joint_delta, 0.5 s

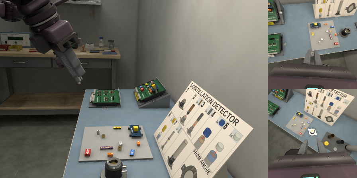R joints 99 62 -83 105 -74 1 -77, 567 -231 1192, 43 26 -87, 52 -85 1, 31. L joints 82 58 -89 108 -57 -21 -66, 563 202 1043, 48 -16 -86, -32 -95 0, 11. Torso joints 844. Base. Camera 589 -764 1321, 22 92 -32, 98 -22 4

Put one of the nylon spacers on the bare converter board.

R500500500500500500500500 L496517501510502499502490
